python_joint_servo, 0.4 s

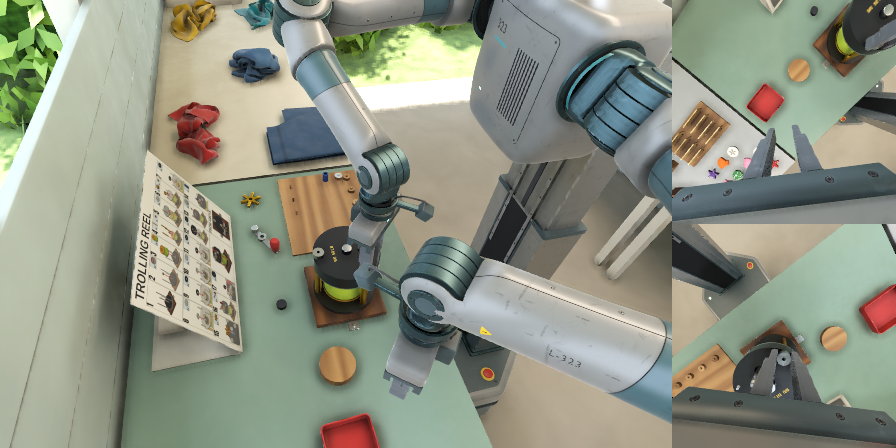R joints 93 -8 -111 103 -92 68 -26, 417 157 175, 0 0 -100, 69 72 0, 24. L joints 109 76 -117 124 89 -81 8, 453 431 265, 0 0 -100, -63 -77 0, 31. Torso joints 864. Base. Camera 626 639 874, -18 -65 -74, -97 23 3
right.servo_j([1.619, -0.133, -1.944, 1.789, -1.608, 1.183, -0.457])
right.gripper.move(0.024)
left.servo_j([1.901, 1.328, -2.039, 2.167, 1.550, -1.406, 0.136])
left.gripper.move(0.031)
torso.move(0.864)
base.move(0.000, 0.000, 0.000)

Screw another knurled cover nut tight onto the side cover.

right.servo_j([1.601, -0.125, -1.930, 1.792, -1.628, 1.206, 0.634])
right.gripper.move(0.018)
left.servo_j([1.901, 1.327, -2.040, 2.168, 1.549, -1.406, 0.137])
